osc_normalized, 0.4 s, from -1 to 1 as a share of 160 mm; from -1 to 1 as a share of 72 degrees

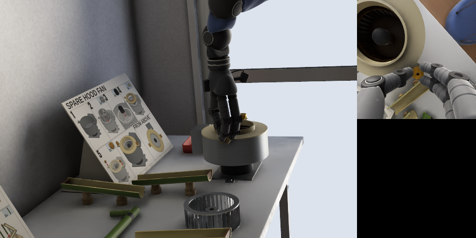R 710 -173 952, 0 0 -100, -76 65 0, 12, tips 0 -18 176, 15 15 177, -15 17 177. Base. Camera 38 1237 1412, 48 -84 -26, -87 -48 -9

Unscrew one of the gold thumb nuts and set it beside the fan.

[0.005, 0.014, 0.003, -0.001, 0.002, 0.587, 1.00, 0.000, -0.019, 0.006, 0.000, 0.011, 0.006, 0.000, 0.013, 0.001, 0.000, 0.000, 0.000]
